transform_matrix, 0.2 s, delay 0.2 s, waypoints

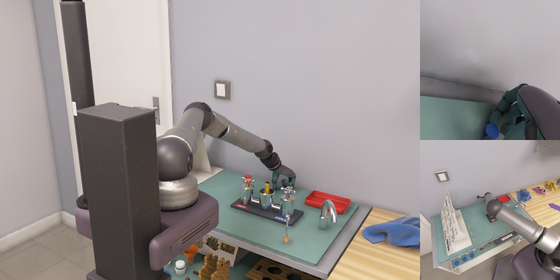R 769 13 8, 0 0 -100, 87 -50 0, 7, tips 18 30 106, 18 62 108, 7 43 72, -10 40 64, -21 39 58. Base. Camera -608 -609 724, 77 56 -32, 58 -81 -1
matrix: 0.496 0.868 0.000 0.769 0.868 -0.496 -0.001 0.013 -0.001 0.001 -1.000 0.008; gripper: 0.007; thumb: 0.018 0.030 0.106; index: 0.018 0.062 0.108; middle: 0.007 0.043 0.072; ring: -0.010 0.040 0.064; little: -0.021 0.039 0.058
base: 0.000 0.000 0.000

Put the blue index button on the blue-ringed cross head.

matrix: 0.489 0.872 0.000 0.766 0.872 -0.489 -0.004 0.012 -0.004 0.002 -1.000 0.018; gripper: 0.000; thumb: 0.018 0.035 0.104; index: 0.019 0.055 0.105; middle: 0.007 0.043 0.067; ring: -0.010 0.040 0.059; little: -0.020 0.039 0.054
